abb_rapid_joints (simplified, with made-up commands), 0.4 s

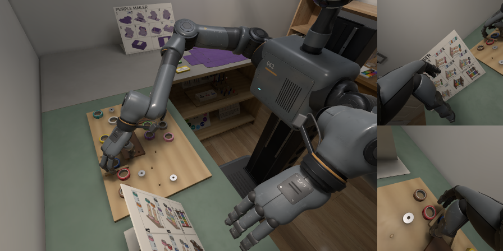R joints 91 44 -100 82 73 -38 50, 718 -51 72, -1 -1 -100, 93 37 -1, 62, tips 16 7 124, 27 86 125, 6 86 125, -13 40 66. L joints 19 73 10 131 70 -96 41, 499 322 269, 0 0 -100, -100 0 0, 96, tips 17 13 122, 29 -106 123, 6 -107 125, -18 -107 121. Torso joints 574. Base. Camera 707 388 660, -34 -62 -71, -90 44 5
T_ROB_R: MoveAbsJ [91.3,43.6,-100.2,82.2,73.1,-38.2,49.8], v10, fine, tool0;
T_ROB_R: g_MoveTo 62.2;
T_ROB_R: Set_thumb [16.3,7.0,123.7];
T_ROB_R: Set_index [27.1,85.9,125.1];
T_ROB_R: Set_middle [5.6,85.6,124.8];
T_ROB_R: Set_ring [-13.1,39.9,66.5];
T_ROB_L: MoveAbsJ [19.2,72.7,10.3,131.4,69.6,-95.8,41.2], v10, fine, tool0;
T_ROB_L: g_MoveTo 96.0;
T_ROB_L: Set_thumb [16.9,12.7,121.9];
T_ROB_L: Set_index [29.1,-106.0,123.5];
T_ROB_L: Set_middle [5.6,-106.9,124.6];
T_ROB_L: Set_ring [-18.0,-107.0,121.0];
Set_torso [574.4];
Set_base [0.0,0.0,0.0];

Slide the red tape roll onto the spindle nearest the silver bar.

T_ROB_R: MoveAbsJ [91.0,40.2,-100.2,79.4,70.6,-39.0,53.8], v50, fine, tool0;
T_ROB_R: g_MoveTo 62.5;
T_ROB_R: Set_thumb [16.5,7.1,123.7];
T_ROB_R: Set_index [26.7,86.0,125.1];
T_ROB_R: Set_middle [5.6,85.8,124.8];
T_ROB_R: Set_ring [-13.3,39.9,66.6];
T_ROB_L: MoveAbsJ [19.1,72.6,10.3,131.3,69.6,-95.7,41.1], v10, fine, tool0;
Set_base [-0.1,0.0,0.0];
